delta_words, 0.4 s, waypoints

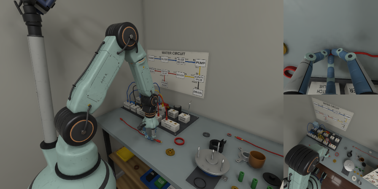R 26 574 727, 1 100 0, -30 0 96, 7, tips 0 -10 148, 10 5 148, -10 6 148. Base. Camera 590, -2 38 93, 100 5 0

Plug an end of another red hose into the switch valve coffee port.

R left 1 down 5 tipaway 0 open 9t500524485i473485479m527483479
